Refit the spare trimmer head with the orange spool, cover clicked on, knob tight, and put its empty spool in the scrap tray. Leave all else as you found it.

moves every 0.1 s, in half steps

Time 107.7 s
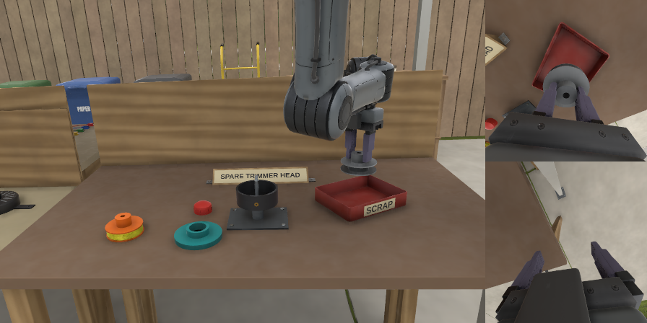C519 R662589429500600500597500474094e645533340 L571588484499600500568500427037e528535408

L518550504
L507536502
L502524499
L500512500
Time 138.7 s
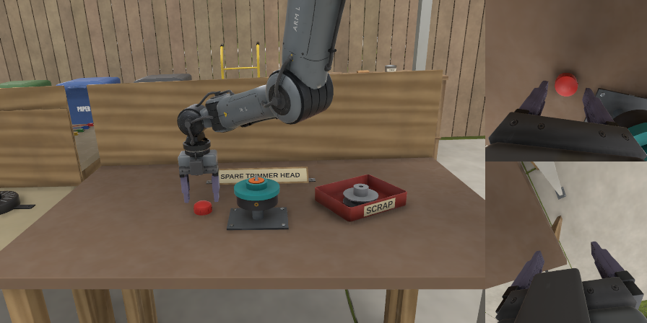C519 R661589429500600500597500474094e645533340 L467611486500600500600500496068e522530423

L500532500
L500522500
L500514500
L500510500
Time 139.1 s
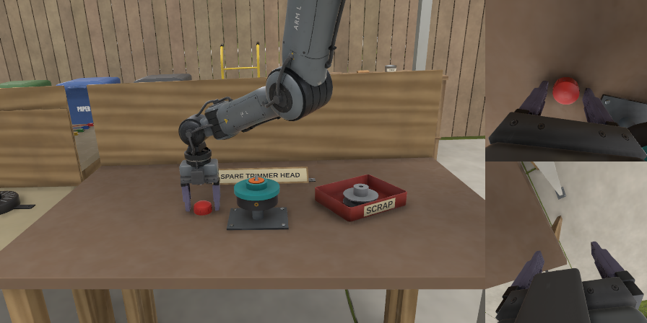C519 R661589429500600500597500474094e645533340 L467616486500600500600500496068e522529425

hold
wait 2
L500500500500500500460
L500500500500500500460
L500500500500500500460
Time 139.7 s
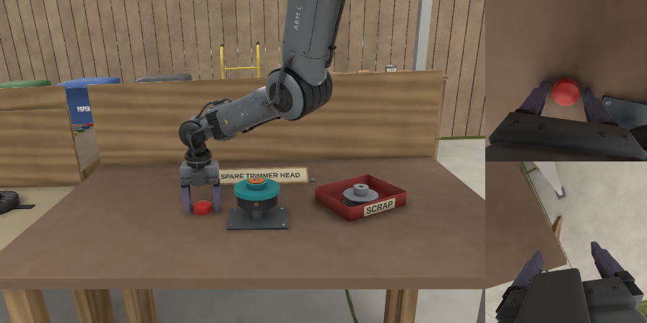C519 R661589429500600500597500474094e645533340 L467617486500600500600500496068e522529426

hold
hold
L500500500500500500460
L500500500500500500490
L500500500500500500490
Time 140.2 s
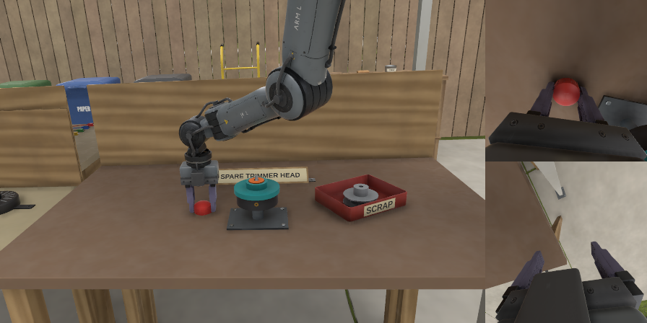C519 R661589429500600500597500474094e645533340 L467617486500600500600500496046e522529426

L498488501498494501490
L498468501498486501500e499504490
L500440500500480500500e498508477
L503416497500478500500
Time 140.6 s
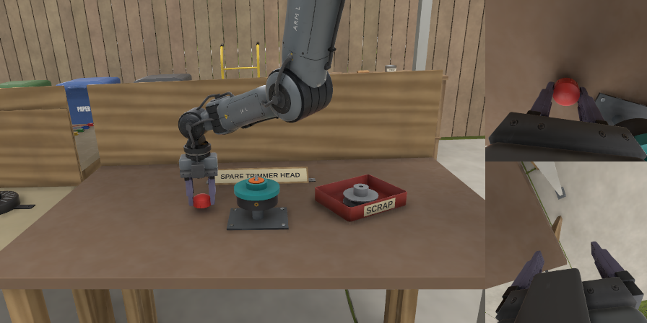C519 R661589429500600500597500474094e645533340 L467610486499600500600501505046e522530423

L509400497499478498500
L515392495499478498500
L529402487499480498500
L548416481499480498500
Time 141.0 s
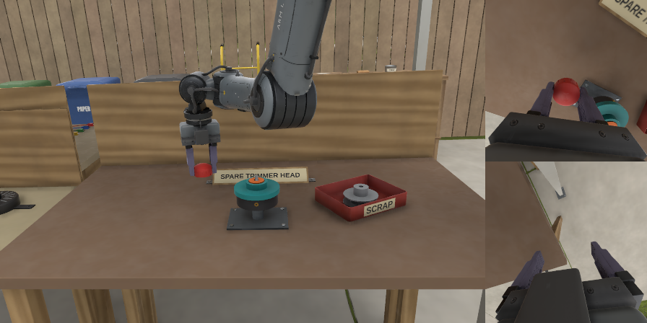C519 R661589429500600500597500474094e645533340 L471587484499600500598501521046e512532412

L567444474499480498500e444498431
L583472466499478498500e478502431
L592492461499478498500e496504436
L594500460499478498500e494502443
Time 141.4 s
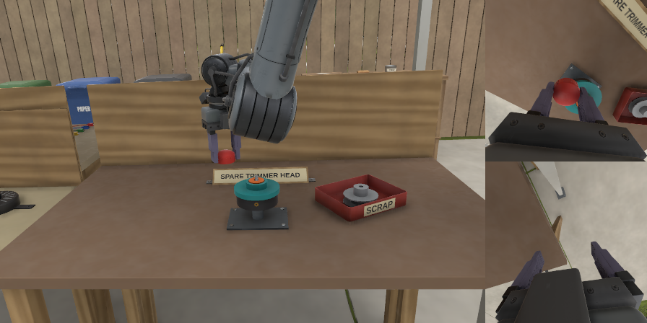C519 R662589429500600500597500474094e645533340 L488579477499600500593500537046e504532397

L583506464499484498500
L565512473
L545518482500498500500
L524522491
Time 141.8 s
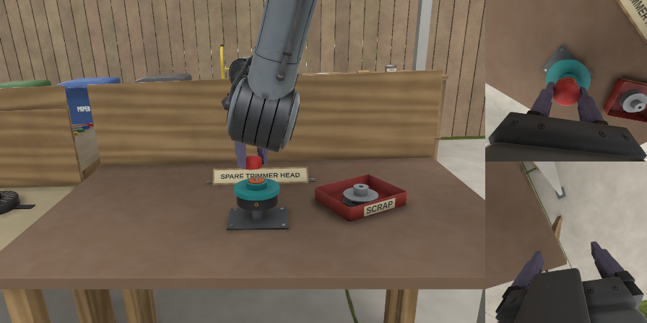C519 R661589429500600500597500474094e645533340 L501581471500600500590500543046e505533390

L509522495
L502516499
L498508501
L498502501
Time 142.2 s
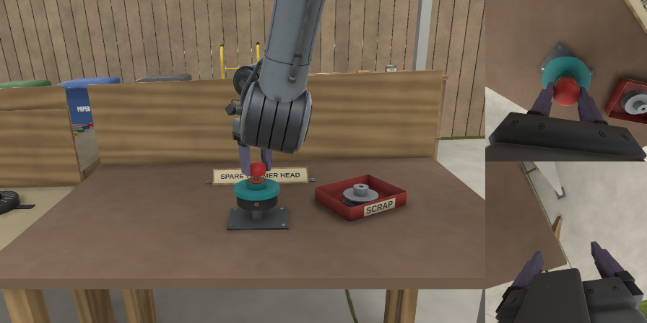C519 R662589429500600500597500474094e645533340 L503585470500600500590500544046e509534389

hold
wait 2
L500502500
L500504500
L500506500
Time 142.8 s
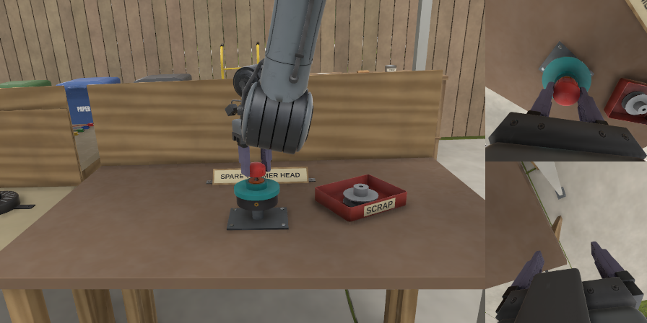C519 R661589429500600500597500474094e645533340 L503586470500600500590500544046e509534389

L500506500
L500506500
L500506500
L500508500
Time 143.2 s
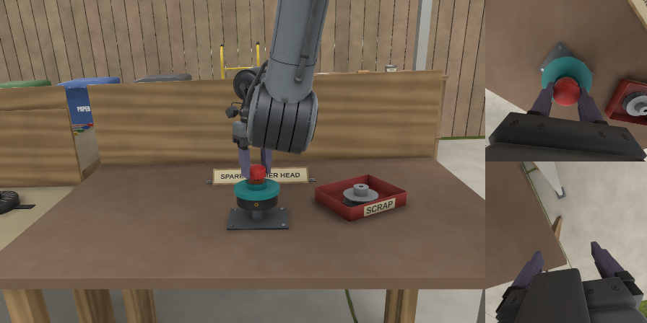C519 R661589429500600500597500474094e645533340 L503587470500600500590500544046e511534390

L500510500
L500508500
L500506500
hold
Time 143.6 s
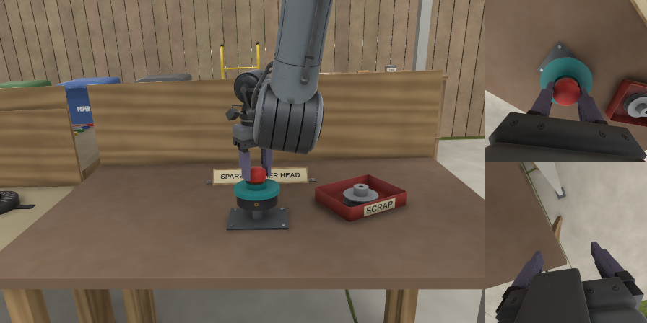C519 R661589429500600500597500474094e645533340 L504589470500600500590500544046e513534390

hold
L499504498500546500500
L497504499500592500500
L497504499500608500500
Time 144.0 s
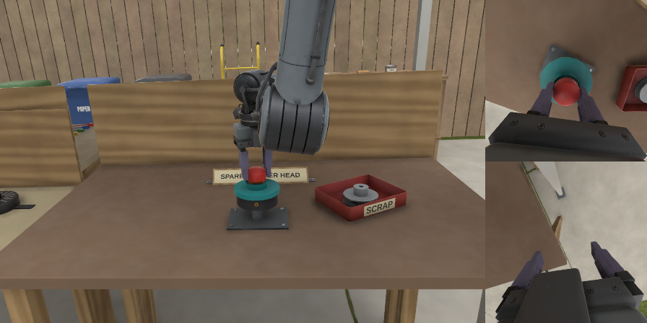C519 R661589429500600500597500474094e645533340 L503589470500600500599500512046e515535388

L499504498500610500500
L499504498500612500500
L499504498500612500500
L500504500500612500500
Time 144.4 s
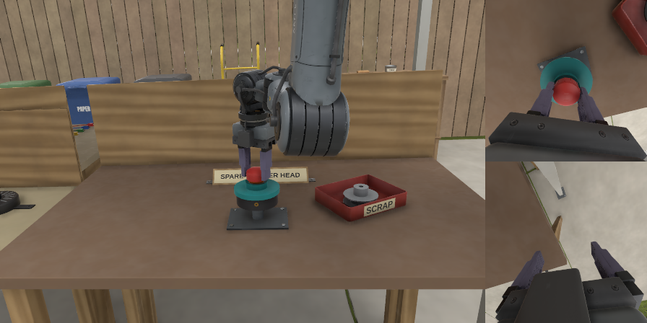C519 R661589429500600500597500474094e645533340 L503589470500600500576500434046e521535385

L500504500498610501500
L500504500500612500500
L500504500500612500500
L502504499500610500500
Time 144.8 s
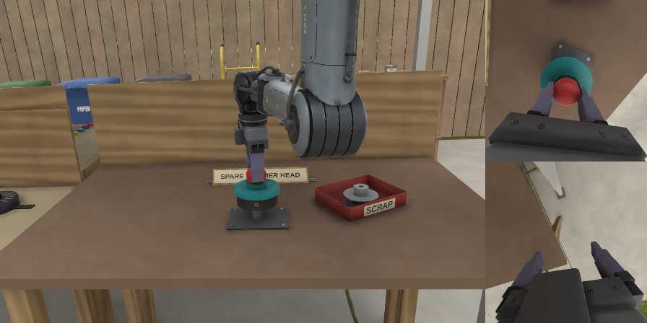C519 R661589429500600500597500474094e645533340 L503589470500600500502500400046e526535383

L502504499500610500500
L502504499500612500500
L502504499500612500500
L501504497500610500500
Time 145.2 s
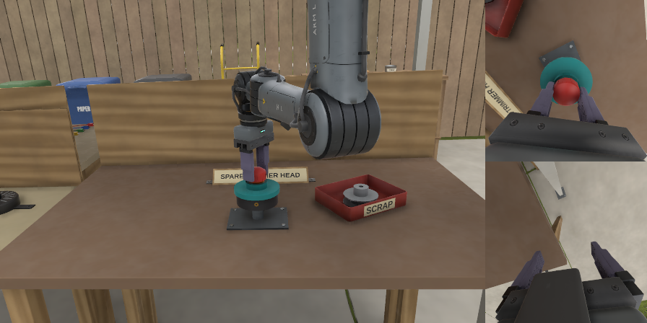C519 R661589429500600500597500474094e645533340 L503589470500600500428500431046e530535384

L501504497500612500500
L501504497500612500500
L501504497500610500500
L501504497500610500500
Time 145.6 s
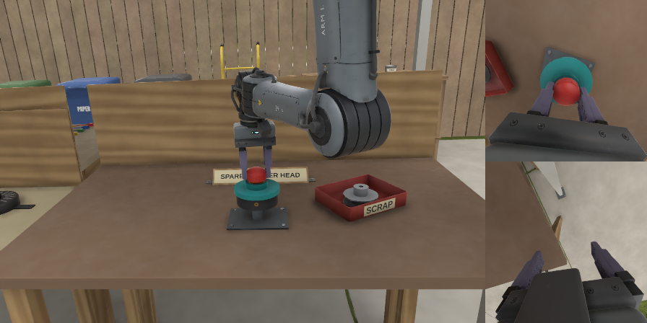C519 R661589429500600500597500474094e645533340 L503589470500600500400500506046e534535386

L501504497500612500500
L501504497500612500500
L501504497500612500500
L501504496500612500500
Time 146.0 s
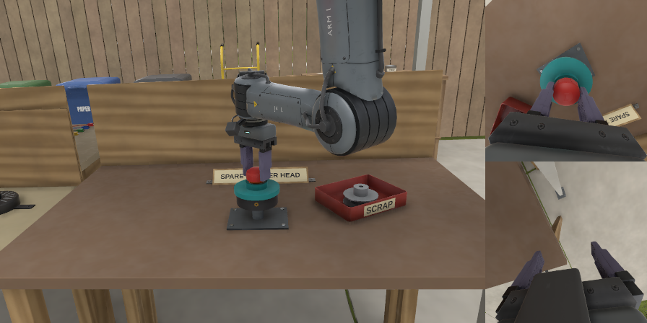C519 R661589429500600500597500474094e645533340 L503589470500600500438500578046e537535389

L501504496500610500500
L501504496500610500500
L501504497500612500500
L501504497500612500500
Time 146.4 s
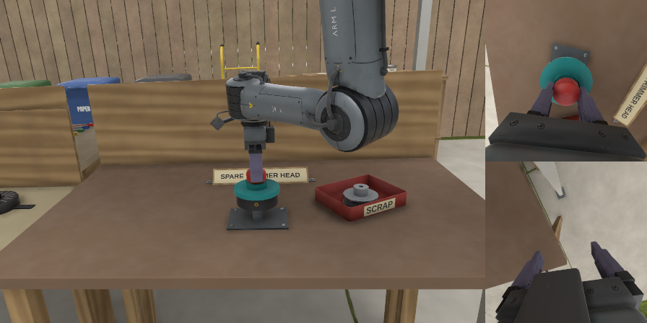C519 R661589429500600500597500474094e645533340 L503589470500600500516500599046e540535394

L499504498500612500500
L499504498500610500500e505498520
L499504498502610499500e500498506
L499504498502610499500e499500503
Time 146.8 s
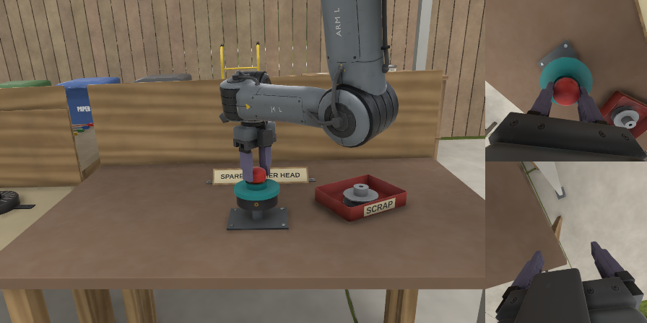C519 R661589429500600500597500474094e645533340 L503589470500600500583500555046e541535398

L499504498500604500500e498500501
L499504498500566500500
hold
hold
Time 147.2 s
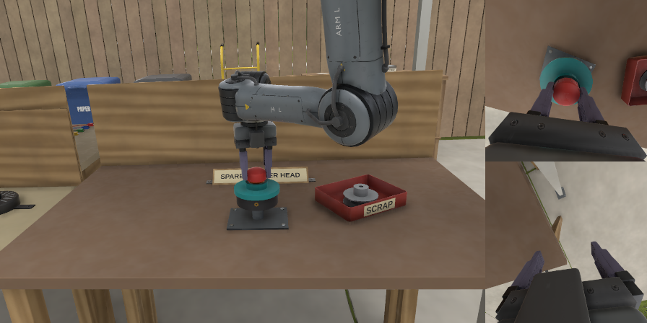C519 R661589429500600500597500474094e645533340 L503589470500600500600500509046e541535399

L502504499500502500500
hold
L500500500500500500500
hold
hold
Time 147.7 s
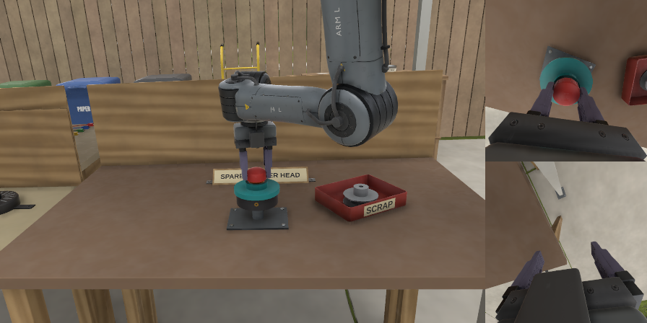C519 R661589429500600500597500474094e645533340 L503589470500600500600500509046e541535399

hold
L500500500500500500511
hold
hold
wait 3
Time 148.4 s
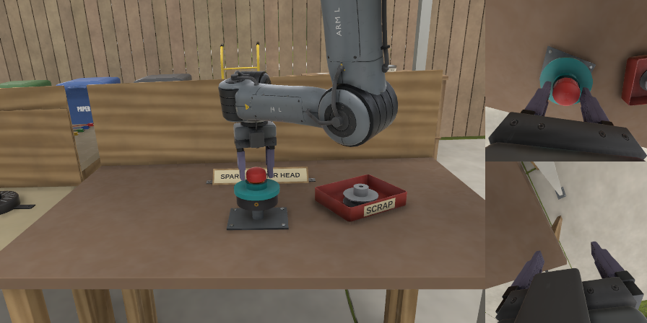C519 R661589429500600500597500474094e645533340 L503589470500600500600500509057e541535399

L500500500500496500500
L500502500500464500500
L502502499500420500500
L499502498500396500500
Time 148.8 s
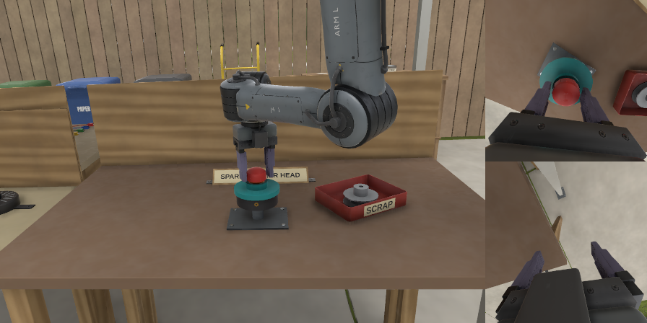C519 R661589429500600500597500474094e645533340 L503589470500600500593500538057e540535397

L500500500500390500500
L500500500500390500500
L501500502500390500500
L498500501500390500500
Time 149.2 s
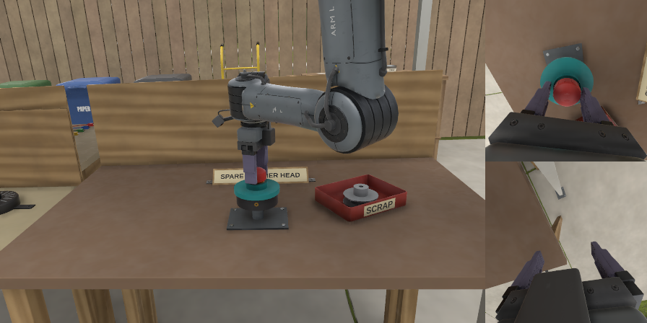C519 R661589429500600500597500474094e645533340 L503589470500600499534500594057e538535391

L498500501501390502500
L500500500501390502500
L499500498500390500500
L500500500500392500500
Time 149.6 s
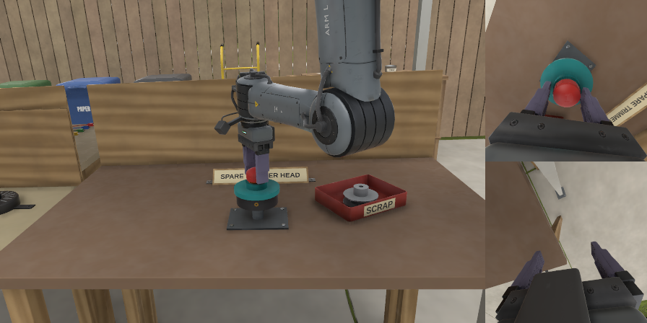C519 R661589429500600500597500474094e645533340 L503589470500600500453500588057e535535386

L501500502500390500500
L500500500500390500500
L500500500500392500500
L500500500500390500500
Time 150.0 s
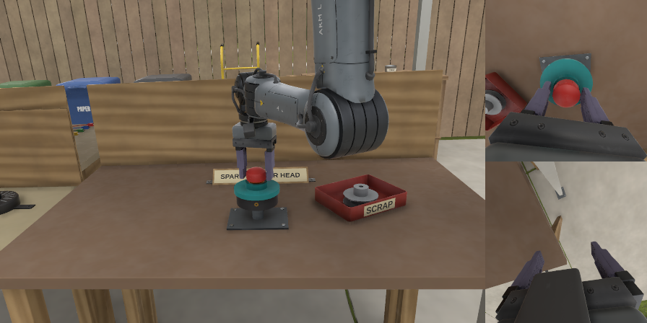C519 R661589429500600500597500474094e645533340 L503589470500600500403500524057e532535384

L500500500500390500500
L500500500500392500500
L500500500501390502500
L500500500500390500500
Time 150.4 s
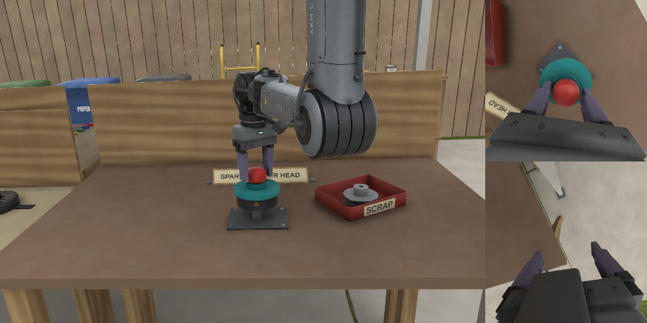C519 R661589429500600500597500474094e645533340 L503589470500600500417500444057e528535383

L499500498500390500500
L500498500500390500500
L500498500500390500500
L500500500500390500500
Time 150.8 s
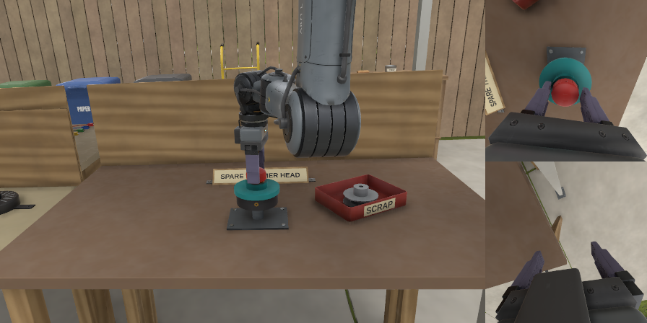C519 R661589429500600500597500474094e645533340 L503589470500600500486500401057e523535384

L500500500500390500500
L500500500500392500500
L498500501500392500500
L498500501500390500500
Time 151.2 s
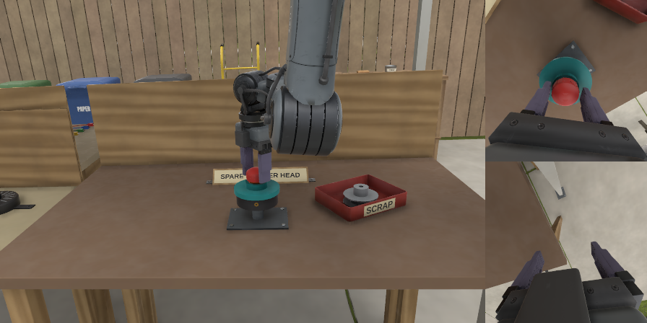C519 R661589429500600500597500474094e645533340 L503589470500600500564500423057e518535387

L500500500500390500500
L500500500500390500500e481498511
L500498500500390500500e491498505
L502500499500390500500e496500501
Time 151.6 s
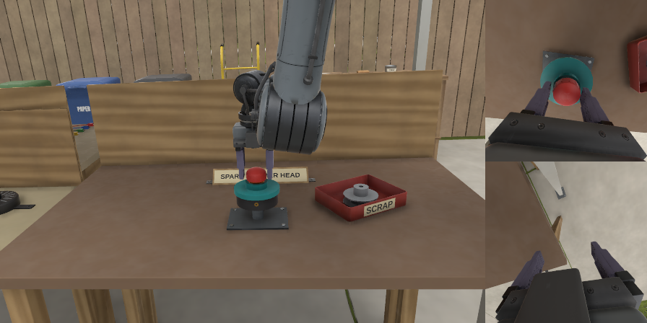C519 R661589429500600500597500474094e645533340 L503589470500600500599500487057e514535390

L500500500500394500500e496500501
L500500500500428500500
L500500500500472500500
hold
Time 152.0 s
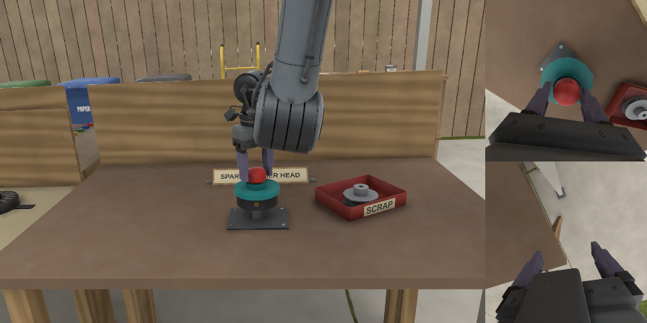C519 R661589429500600500597500474094e645533340 L503589470500600500588500548057e513534390

hold
L500500500500500500460
L500500500500500500460
L500500500500500500460
hold
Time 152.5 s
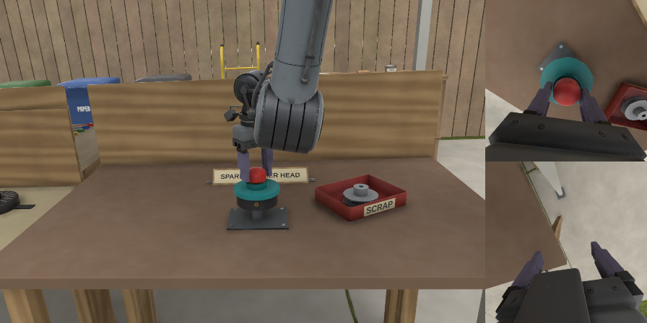C519 R661589429500600500597500474094e645533340 L504589470500600500588500548047e513534390

L498500501500500500460
L498500501500500500490
L498500501500518500490
L498500501500562500490
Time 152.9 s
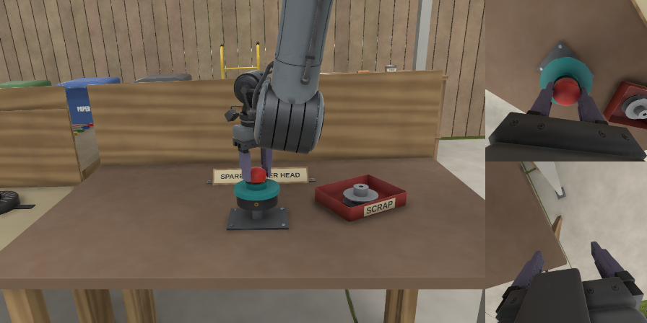C519 R662589429500600500597500474094e645533340 L504589470500600500590500544047e513535390

L498500501500596500500
L498500501500608500500
L500500500500610500500
L500500500500610500500
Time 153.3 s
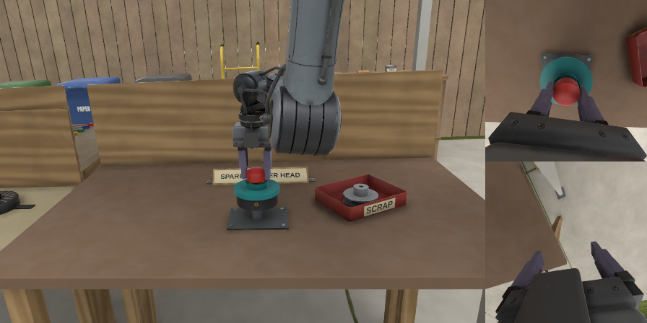C519 R661589429500600500597500474094e645533340 L503589470500600500595500468047e519535387

L500500500500600500500
L500500500500570500500
L502500499500546500500
L502500499500538500500
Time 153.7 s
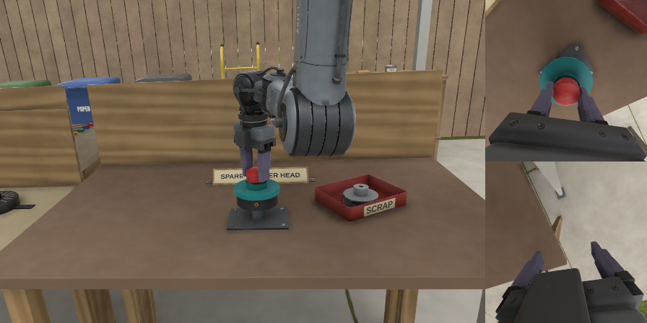C519 R661589429500600500597500474094e645533340 L503589470500600500563500422047e523535385

L502500499500536500500
L502500499500536500500
L502500499500548500500
L502500499500576500500
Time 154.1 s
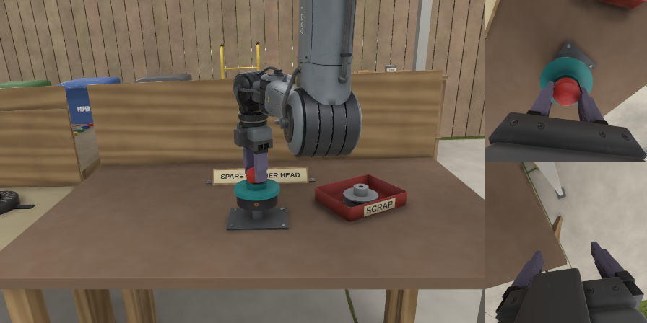C519 R661589429500600500597500474094e645533340 L503589470500600500535500406047e524535384

L502500499500588500500
L504500499500568500500
L503500497500546500500
L503500497500538500500
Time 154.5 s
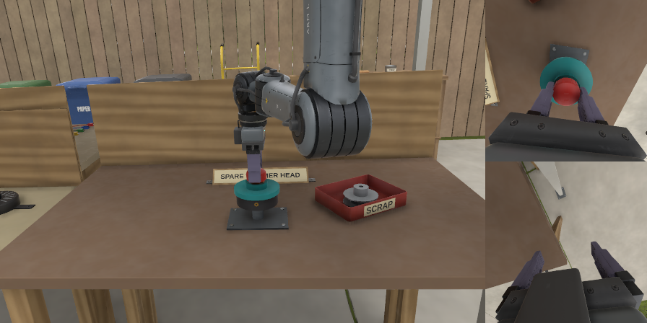C519 R661589429500600500597500474094e645533340 L503589470500600500484500401047e527535383

L503500497500536500500
L503500497500536500500
L503500497500548500500
L503500497500576500500
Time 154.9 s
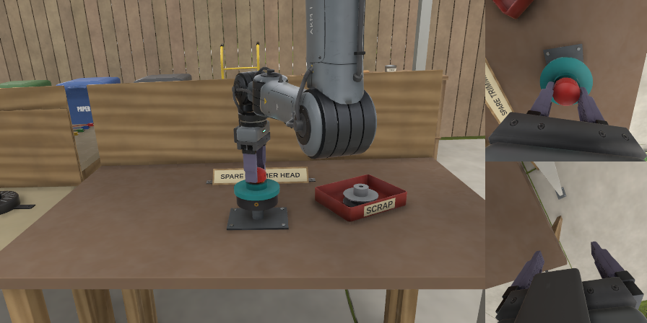C519 R661589429500600500597500474094e645533340 L503589470500600500454500411047e529535383

L503500497498598501500
L503500497498608501500
L502500495500610500500
L502500495498610501500
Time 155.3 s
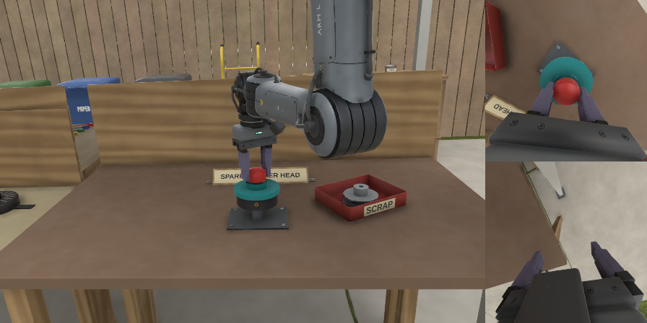C519 R661589429500600500597500474094e645533340 L503589470500600501405500470047e533535384

L502500495498610501500
L501500496498610501500e519500517
L501500496498600501500
L501500496498570501500
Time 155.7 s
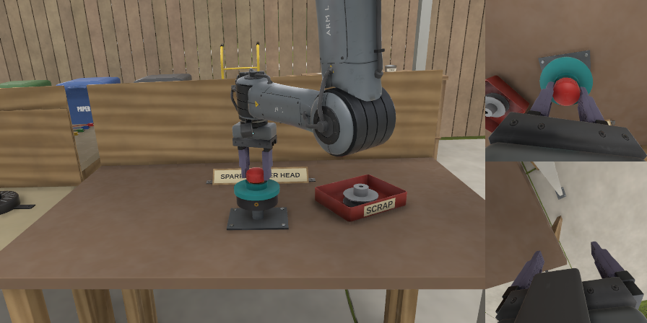C519 R661589429500600500597500474094e645533340 L503589470500600500412500548047e536535388

L501500496498546501500
L499500496500538500500
L499500496500536500500
L499500496499536503500
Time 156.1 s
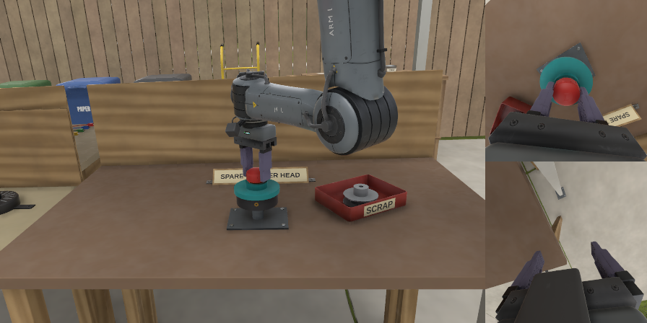C519 R662589429500600500597500474094e645533340 L503589470501600500432500573047e538535389

L499500496499548503500
L499500496500576500500
L499500496500598500500
L499500496500608500500
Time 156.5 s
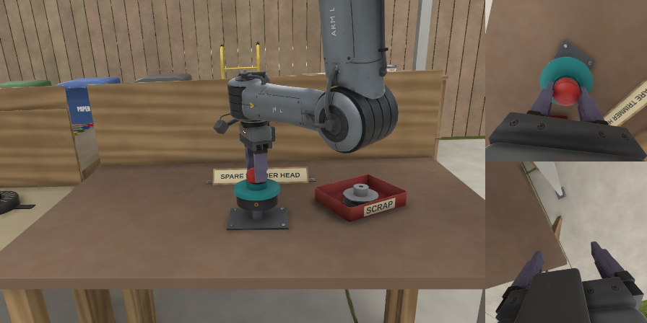C519 R661589429500600500597500474094e645533340 L504589470500600500480500598047e539535393

L499500496500610500500
L499500498500610500500
L499500498500598500500
L499500498500570500500e503498509
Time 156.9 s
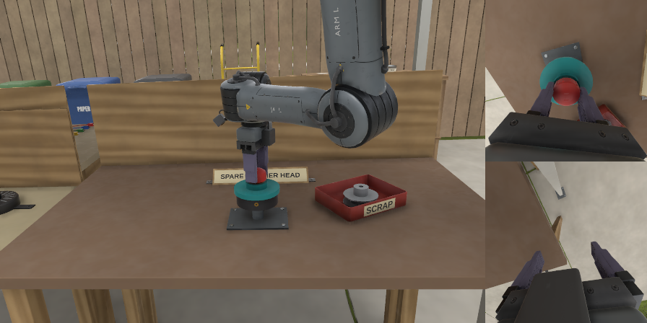C519 R661589429500600500597500474094e645533340 L503589470500600500557500582047e541535398

L500500500500546500500
L500500500502538499500e499500498
L500500500502536499500
L500500500500536500500e502500499
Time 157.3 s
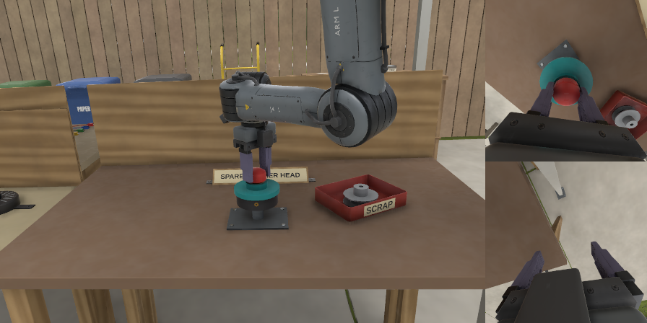C519 R661589429500600500597500474094e645533340 L503589470500600500578500562047e541535398

L500500500500548500500e501500497
L500500500502576499500e503500501
L500500500500582500500e504498505
L500500500500548500500
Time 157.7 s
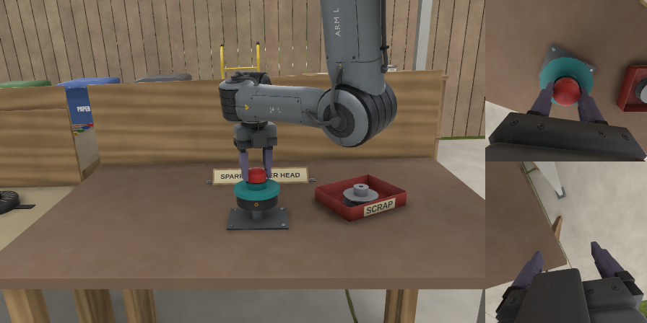C519 R661589429500600500597500474094e645533340 L503589470499600500598501521047e541535399

hold
L501500502500502500500
hold
L501500502500500500511
hold
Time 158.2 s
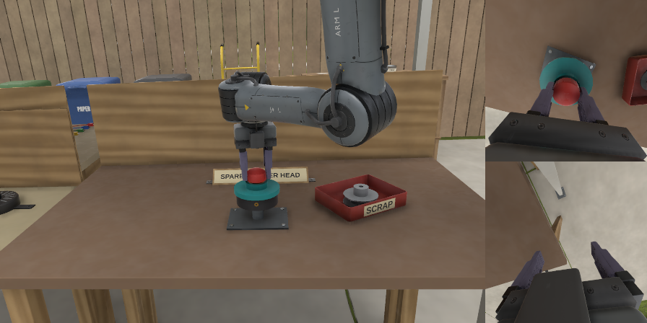C519 R661589429500600500597500474094e645533340 L503589470499600500600501508047e541535399

hold
hold
hold
hold
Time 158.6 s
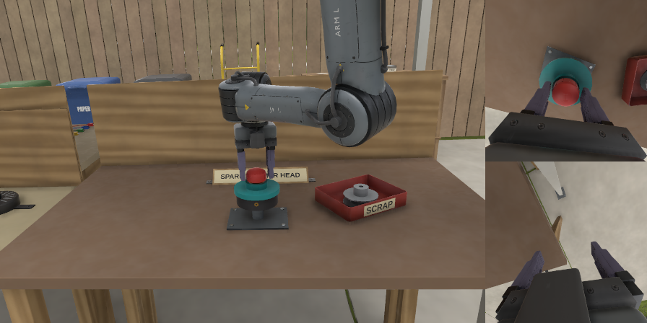C519 R661589429500600500597500474094e645533340 L503589470499600500600501508058e541535399

L499500498500484500500
L499500498500440500500
L500500500500404500500
L500500500500392500500
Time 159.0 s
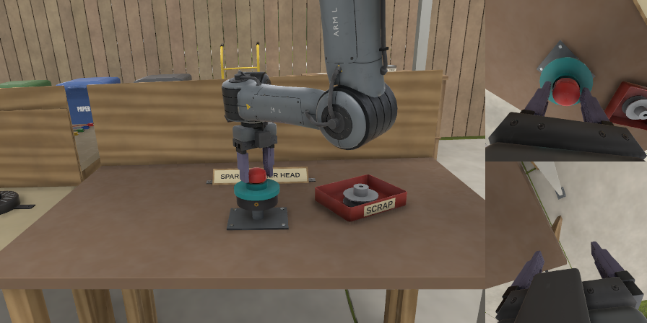C519 R661589429500600500597500474094e645533340 L503589470500600499583501556058e540535396

L500498500502390499500
L500500500500390500500
L500500500500390500500
L498500501501390502500
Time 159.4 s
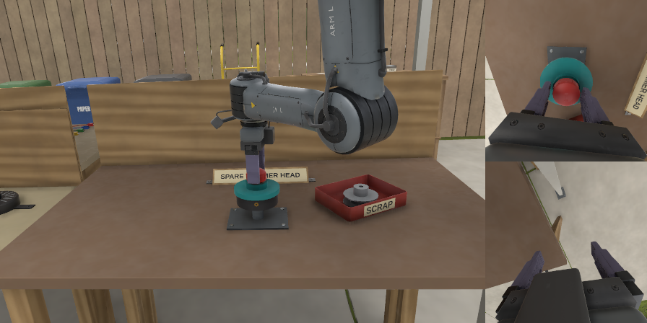C519 R661589429500600500597500474094e645533340 L503589470500600500514500599058e538535391

L499500498500390500500
L499500498500390500500
L501500502500390500500
L500500500500390500500
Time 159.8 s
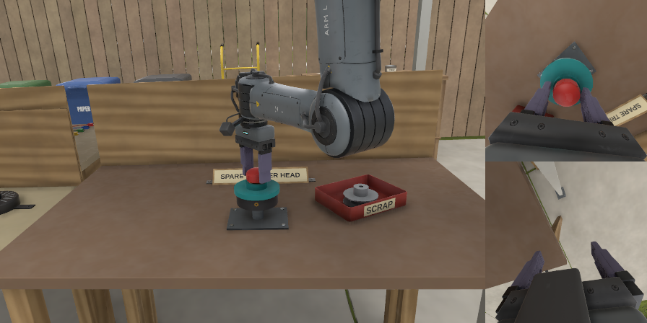C519 R661589429500600500597500474094e645533340 L503589470500600500435500576058e535535386

L500500500500392500500
L500500500500392500500
L500500500500390500500
L500500500500390500500
